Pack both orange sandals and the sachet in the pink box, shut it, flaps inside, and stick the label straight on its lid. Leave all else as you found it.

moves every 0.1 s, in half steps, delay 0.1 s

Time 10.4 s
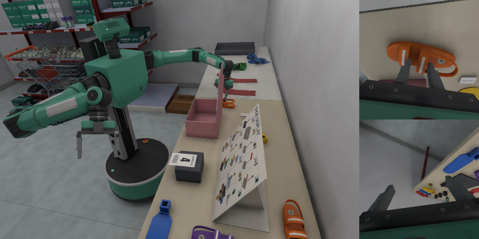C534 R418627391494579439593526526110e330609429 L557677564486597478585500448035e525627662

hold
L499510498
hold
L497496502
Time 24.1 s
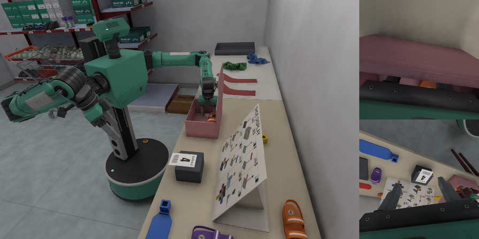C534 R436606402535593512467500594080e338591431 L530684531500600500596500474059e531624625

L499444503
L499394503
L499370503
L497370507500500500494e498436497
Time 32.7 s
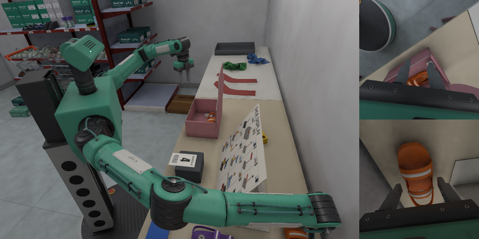C534 R582679351508592537402500520065e485612331 L499631545500600500586500551036e432600607

R497496499500500500460
R498494501500500500490
R496468501499500498490
R493436500499500498490
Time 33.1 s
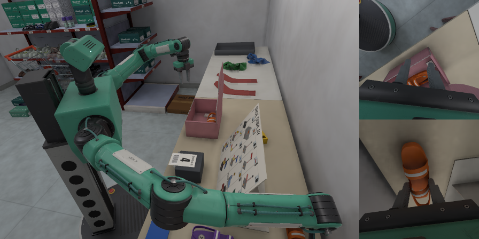C534 R582678351507592538402499520040e485612331 L499631545500600500586500551036e432600607

R492416498500500500490
R492410498500500500490e497464502
R494402502498500501490
R493390505497500499490
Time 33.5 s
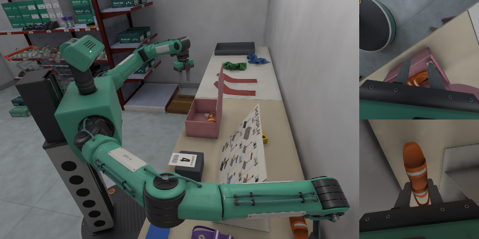C534 R580661350508592537402500520034e483607329 L498631545500600500586500551036e432600607

R495386506496500501490
R493386505496500501490e509454520
R496386508497500502490e513454530
R496386508e517454535
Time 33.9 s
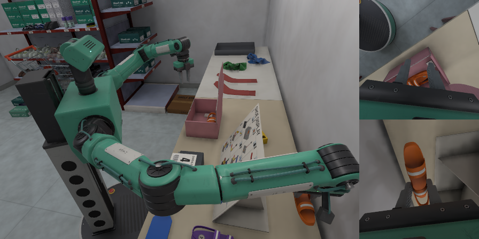C534 R580637351507594535402500520031e482598331 L499631545500600500586500551036e432600607

R495390513496500501500e515454536
R491392523e512452535
R488400550500496500500e513458537
R486412575503494501500e510464536
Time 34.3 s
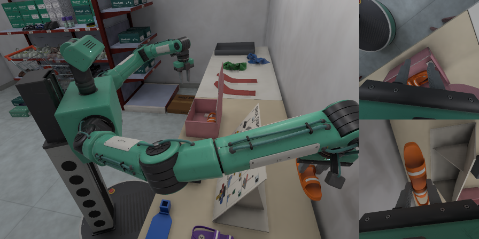C534 R579614354507594532402500520031e484587336 L499631545500600500586500551036e432600607

R485428595504494499500e509468530
R485444598504494499500e505476525
R486466565
R493488522
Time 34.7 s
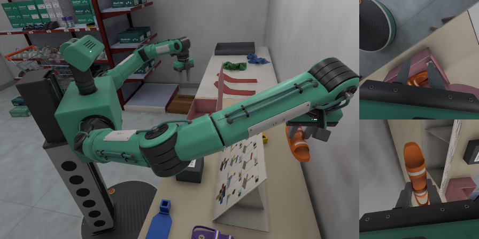C534 R576600373505594535401500516031e485580342 L498631545500600500586500551036e432600607

R497498499502500499500
hold
hold
hold
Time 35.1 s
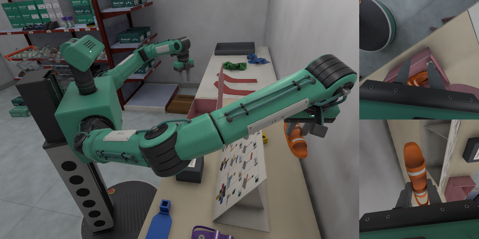C534 R576600374506593536401500516031e485580342 L499631545500600500586500551036e432600607

B499504496
B498512490
B496522482
B494530475
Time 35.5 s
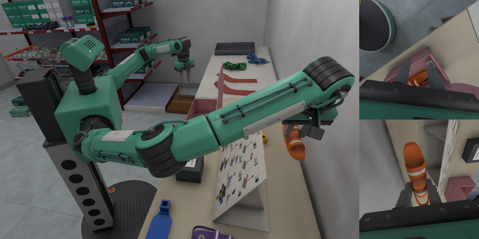C534 R573600373506593536402500518031e483580343 L499631545500600500587500549036e433600608

B493538469
B492545463
B491551457
B491557452
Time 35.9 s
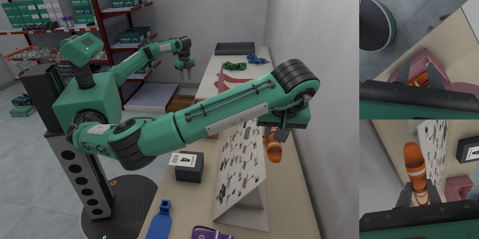C534 R557600371510593535404500527031e466580349 L501631550500600500591500541036e440600618

B490562447
B490566444
B489568443
B489570442
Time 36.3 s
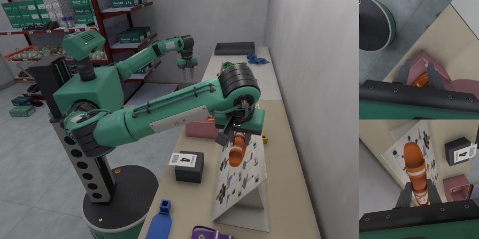C534 R531600369515593533409500542031e439580361 L504631555500600500597500526036e455600631

B489570441
B490569442
R499498503 B490567444
B490564446
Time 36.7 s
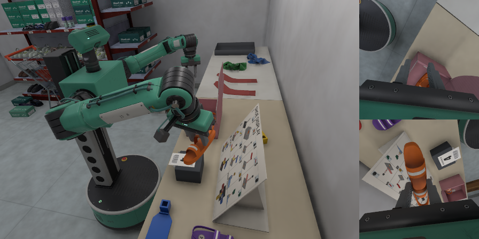C534 R504600373521593529418500557031e411580381 L509631561500600500600500508036e475600644

B490560449
B491554454
B492548460
B493541466
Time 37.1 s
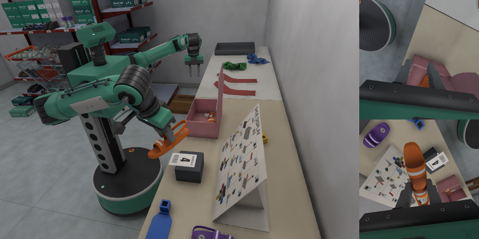C534 R481599380525593526427500569031e390580402 L514631565500600500600500494036e493600652

B494533472
B495525479
B497516486
B499507493
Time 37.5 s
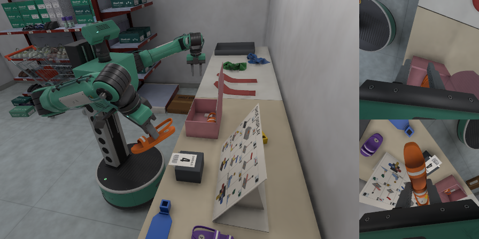C534 R470600385527593524433500574031e380580416 L517631567500600500599500486036e504600655

hold
hold
hold
hold
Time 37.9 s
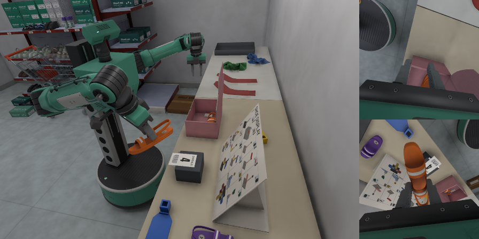C534 R469600384527593524433500575031e379580417 L518631566500600500599500485036e505600656

hold
hold
hold
R517516549500494500500
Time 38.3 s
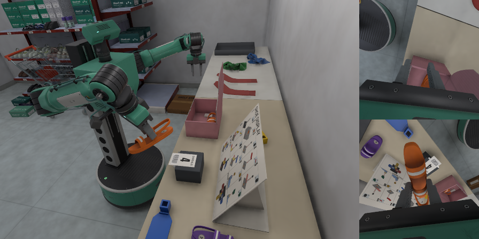C534 R469600385527593524433500575031e379580417 L517631566500600500599500485036e505600656

R535534597501488502500
R543542619501484502500e501510497
R543542619503484501500e510504500
R542542617503484501500e518506502
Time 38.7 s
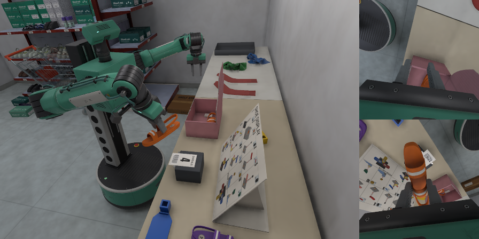C534 R476607404524594526427499569031e377582416 L518631566500600500599500485036e505600656

R540542615503484501500e528506505
R542542617503484501500e535506508
R542542617503484501500e543506509
R542542617503484501500e548504513
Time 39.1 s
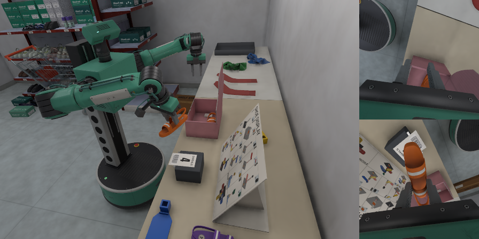C534 R485617428519593530420497560031e382582417 L518631566500600500599500485036e505600656

R540542615503486501500e556504518
R542542614503486501500e561504521
R542540614502484499500e565506524
R540540615502484499500e570508527
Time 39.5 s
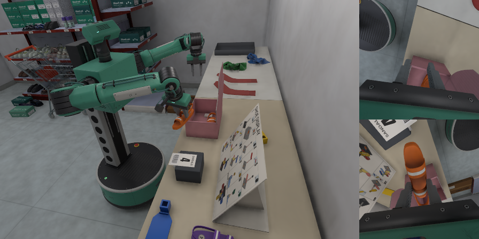C534 R495627452515593533414496550031e392583420 L518631566500600500599500485036e505600656

R539538617503484501500e574508534
R540536615503486501500e576508540
R540534615503486501500e581510547
R542532617503484501500e579512552
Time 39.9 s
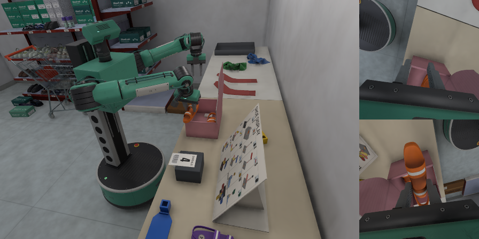C534 R504636477510593536409495540031e407584427 L518631566500600500599500485036e505600656

R540532618503484501500e580516557
R538536615500484500500e582520563
R535546604500486500500e576528562
R525574575502490499500e558542542
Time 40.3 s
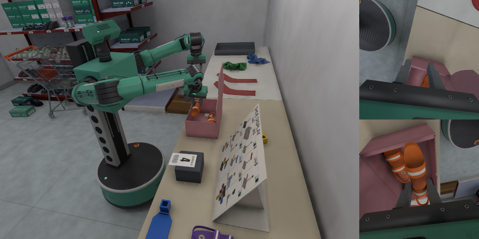C534 R513644502505593538404493528031e424586439 L518631566500600500599500485036e505600656

R513604540e538556520
R501622512e525564505
R496620501e516562499
R494588499
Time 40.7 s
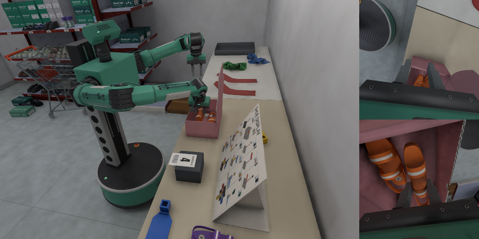C534 R516667510504592539404493526031e433597444 L518631566500600500599500485036e505600656

R497552499
R497526499
R499514498500500500533
hold
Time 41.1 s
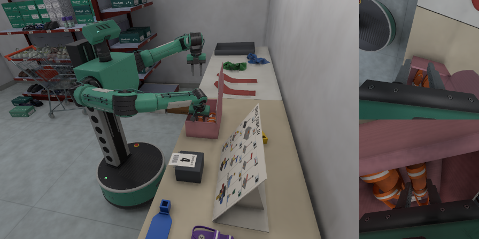C534 R516677510504592539404493526031e435604444 L518631566500600500599500485036e505600656

hold
R497498499
R497488499 L499494498
R497444499e497474502 L516486491500502500500
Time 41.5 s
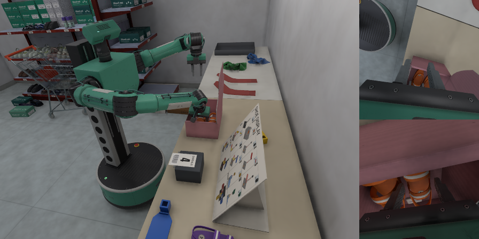C534 R516678510504592539404493526064e435605444 L518631566500600500599500485036e505600656

R497396499e491448504 L535476481500506500500e506480474
R498372497e488438503 L545472477500508500500e503466469
R497374488498500501500e486442505 L546470478499508498500e505472465
R492388457489500502500e482444502 L546472478499506498500e508484463
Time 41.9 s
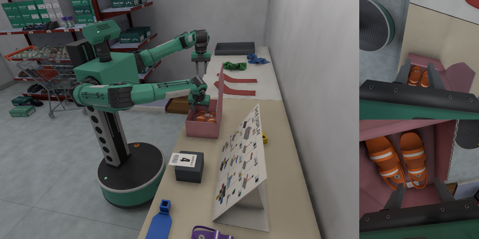C534 R516657510504592538404493526064e433595444 L526626563499600500598501481036e506596652

R488406423480500502500e477446499 L547474477501506497500
R488418401474498501500e473448496 L546476476502508499500e507482457
R487424393472498502490e476452500 L546476476500508500500e502470460
R493426391471500503500e483458507 L549478479e502474460
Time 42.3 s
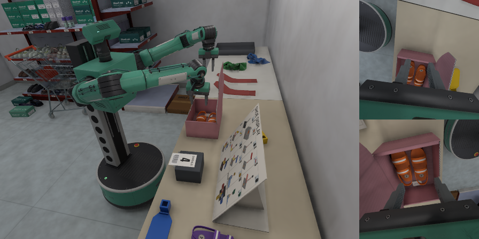C534 R514638493503597524403496526064e427582444 L536621557499600500597501476036e507592644

R502424394471500503473e494464519 L550482480499502498500e504486456
R525428403472498502500e516474538 L552488481e506494452
R548436414477498501500e540488555 L552490481
R564458441484500501500e562510569 L545494484
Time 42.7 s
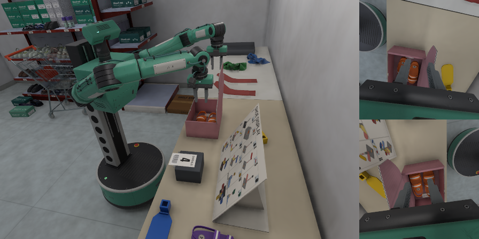C534 R517622471501600504403500526036e425574447 L548618553499600500597501474036e507588635

R571480469e576532579 L535496488
R571494483e585546592 L532496490
R549498490 L520496494
L505498497
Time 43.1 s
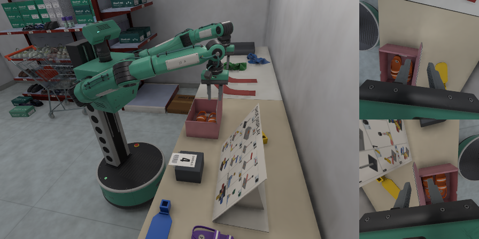C534 R532617464500600500403500526036e438578462 L556617550499600500597500474036e508587628

R500500500 L497496499
hold
R497500499500500500500
hold
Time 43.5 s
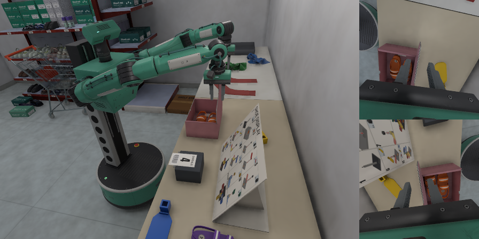C534 R533617464500600500403500526036e441580466 L556617550500600500597500474036e508587627

hold
R496500501
hold
hold
R492500498 L495496496
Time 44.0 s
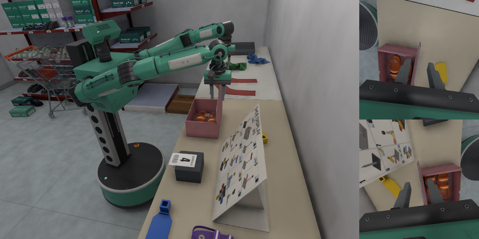C534 R534617464500600500403500526036e441580467 L557617550500600500597500474036e508587627

hold
R492498498
hold
L497498499
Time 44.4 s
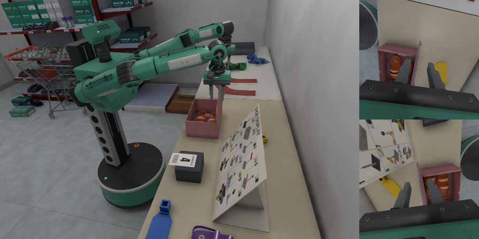C534 R533617463500600500403500526036e441580465 L556617550500600500597500474036e508587627

R496502501500500500496 L497500499500500500496
R496532501 L497530499
R497566499 L497566502
R497572499 L498572501
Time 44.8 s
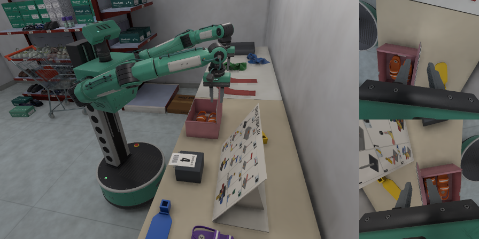C534 R533622464500600500403500526032e440580464 L556622550500600500597500474036e509588627

R498552501 L497550499
R496528501e503512498 L496528501
R494514502500498500468 L496516501502500499468
R496504501 L497506499
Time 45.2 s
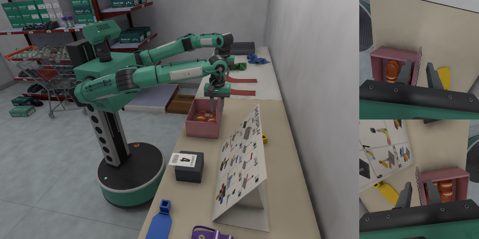C534 R533632463500600500403500526032e440584459 L556632550500600500597500474023e510594630

hold
R497500499
R496500501502502499500 L497500499500498500500
R488500503502518499500 L488500501500482500500
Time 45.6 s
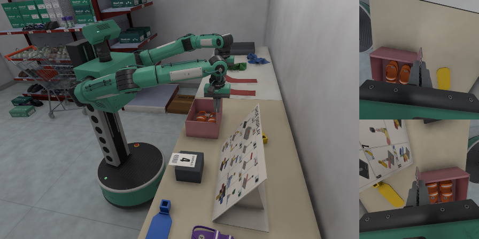C534 R533633464500600500403500525002e440584460 L556633550500600500597500474002e510595630

R480500506502538499500 L480500502500462500500e497498509
R472500512500554500500 L471500500500444500500e495492513
R470498516500564500500 L466500499498434501500
R470498523502570499500e479476488 L462500494498428501500
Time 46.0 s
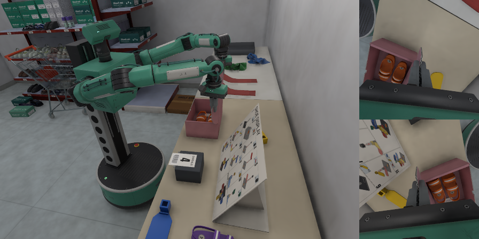C534 R529633465500600500416500554002e436582456 L552633550500600500600499504002e510594632

R472498526502572499500e485474496 L463500489498428501500
R474498530500572500500e488478501 L464500486499428503500
R478498532501570502500e491482504 L466498482499428503500
R479498534501570497500e491478504 L465500478499428498500
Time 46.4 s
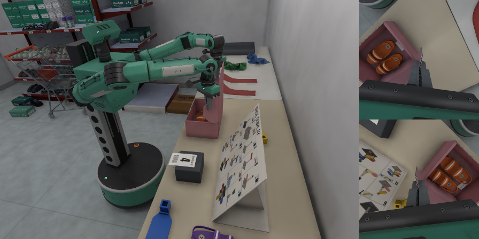C534 R523633471500600499454501589002e432576454 L544633548500600500584500553002e509592634

R482500537500570493500e485474503 L464502476497428495500
R480504538501570487500e481470501 L464506476493430490500
R481506540502568482500e477464501 L464508476491432487500
R479510536503560476500 L464514479488438482500
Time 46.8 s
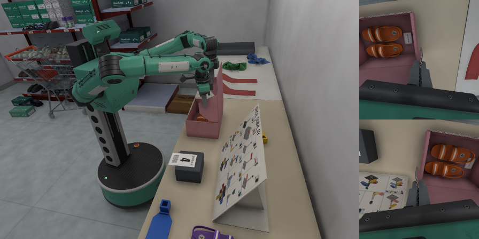C534 R520634479507600498503502600002e428569454 L537634543507600498548498588003e508590633

R478516532501552470500 L464518483485446474500
R474522523500536464500e459480472 L465524492483464468500
R470526513496518459500e457494459 L467530501485482464500
R467534505493506458500e461504457 L468536507487492460500
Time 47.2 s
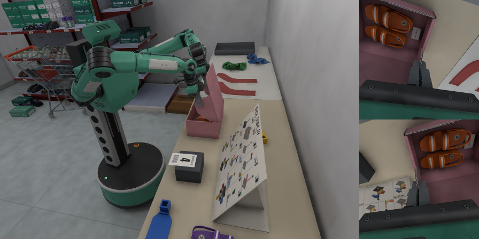C534 R515639485529595491533498594002e420561452 L530638540529596492518502598003e507588636

R467538505492502457500e469516455 L471540510488496457500
R469542504491500455500e479534451 L474544511488498455500
R473546504489498456500e493546454 L478546510490500454500
R478546500492498460500 L482546510492500457500
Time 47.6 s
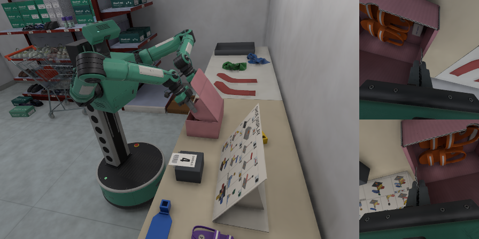C534 R509648487558580483533496594002e412563444 L524647541557581484519506598003e507589641

R483542500491496462500 L488540508494500460500e511520480
R487532499492496471500 L493532507496500469500e508518480
R492520498495496482516 L497520507497500478516
R494510499499498491500 L499510506499498488500
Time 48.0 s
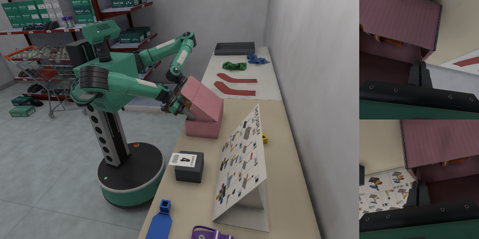C534 R507656487576562479530497595004e414572438 L521655542575563479523505597003e509593638

hold
hold
R498496501500498500504 L496496501500500500504
R476476507501500502500e483504482 L473476506
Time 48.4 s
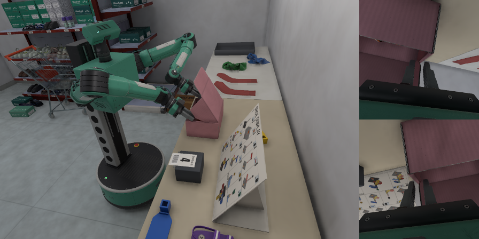C534 R506657487577560479529496596023e414575436 L521656543577560480522504597023e509594637

R444448514501498502500e459490475 L446450517501500504490
R424428516492482503500 L448442545496506515500
R419422517481460504503 L472454575488512528489
R425420522473448504500 L520474571482514537500
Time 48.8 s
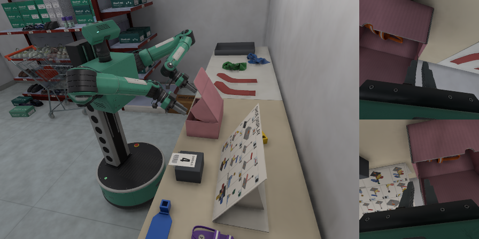C534 R494646489578561484520500598026e405571432 L513647549572566476525508597007e507590643

R434420524472444502500 L565490538481516542500e451536626
R456418528472442502500e408458493 L595500508479516541500e464534575
R482416534471442503500e436468503 L602504490481516535500e488530535
R513414544471442503500e471458525 L602508486482516534500e503526505
